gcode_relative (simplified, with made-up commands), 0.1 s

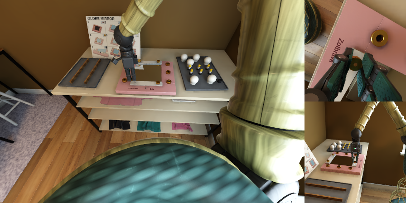R 662 -75 87, 0 0 -100, 98 -20 0, 20. Base. Head -19 52. Camera 121 -24 521, 58 -20 -79, -33 -95 0

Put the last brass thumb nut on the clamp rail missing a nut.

G91 G1 X-0.1 Y0.4 Z-0.4 A0.0 B0.0 C0.0 S0.0
